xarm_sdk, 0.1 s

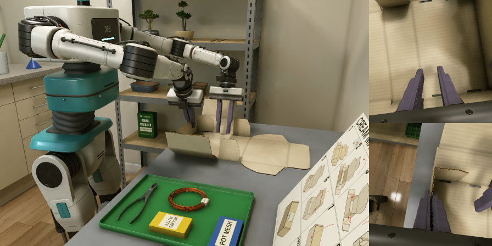R 416 136 52, 9 47 -88, 99 -15 2, 3. L 544 116 41, -4 -31 -95, -99 15 -1, 29. Base. Camera 625 -1027 454, -19 93 -32, 98 20 -1
right.set_servo_cartesian([416.1, 136.0, 52.2, 178.5, -28.4, 82.0])
right.set_gripper_position(18)
left.set_servo_cartesian([543.6, 116.4, 40.5, -179.5, -18.0, -98.8])
left.set_gripper_position(191)
base.move(0.0, 0.0, 0.0)

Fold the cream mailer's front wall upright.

right.set_servo_cartesian([415.6, 135.8, 47.4, 178.9, -28.1, 82.0])
right.set_gripper_position(1)
left.set_servo_cartesian([571.6, 122.5, 45.9, -179.5, -10.6, -98.8])
left.set_gripper_position(457)
base.move(0.0, -0.1, 0.0)
